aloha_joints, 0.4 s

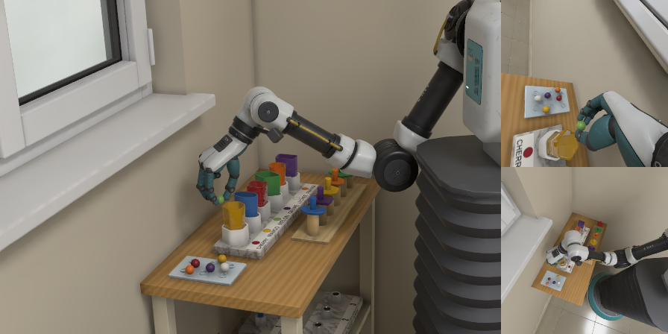R joints 25 1 99 8 -86 -24, 556 -221 137, 6 -13 -99, 92 39 1, 14, tips 15 31 124, 24 60 125, 7 60 125, -10 41 60, -21 40 54. Torso joints 393. Base. Camera 576 1447 809, -5 -94 -34, -100 7 -5
[0.443, 0.017, 1.728, 0.146, -1.500, -0.414, 0.15, 0.015, 0.031, 0.124, 0.024, 0.060, 0.125, 0.007, 0.060, 0.125, -0.010, 0.041, 0.060, -0.021, 0.040, 0.054, 0.393, 0.000, 0.000, 0.000]

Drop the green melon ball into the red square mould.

[0.239, 0.388, 1.968, 0.544, -1.506, -0.352, 0.00, 0.015, 0.036, 0.123, 0.023, 0.057, 0.125, 0.007, 0.057, 0.124, -0.010, 0.041, 0.059, -0.021, 0.040, 0.054, 0.393, 0.000, 0.000, 0.000]
